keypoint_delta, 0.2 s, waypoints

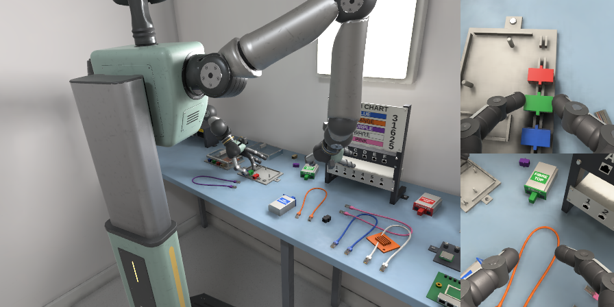R 274 491 970, 1 70 71, 100 0 -1, 34, tips 0 -27 145, 23 103 129, 0 25 147, -23 102 130. L 30 625 1218, 52 77 -38, -69 12 -71, 24, tips 0 23 145, 23 -90 139, 0 -19 147, -23 -90 139. Base. Camera 660, -4 40 91, 100 9 0

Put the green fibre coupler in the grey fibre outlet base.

R500500500495500500504500500t500499500i500499500m500501500r500500501 L500506500510498511489502489t500496499i500500500m500506498r500500500 B500500500
